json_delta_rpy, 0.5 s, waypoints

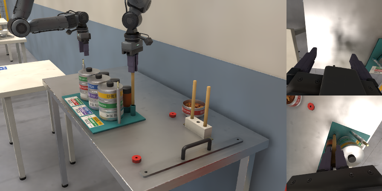R 294 -340 235, 0 0 -100, -83 -55 -1, 13. L 257 296 179, 0 0 -100, 0 -100 0, 94. Base. Camera -196 -1390 583, 42 82 -38, 89 -46 0

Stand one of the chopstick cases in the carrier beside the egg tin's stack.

{"right": {"position": {"x": 0.2, "y": 0.5, "z": -13.2}, "rotation": {"roll": 0.0, "pitch": -0.1, "yaw": 0.0}, "grip": 0.00}, "base": {"forward": -0.2, "left": 0.1, "turn_left": 0.0}}
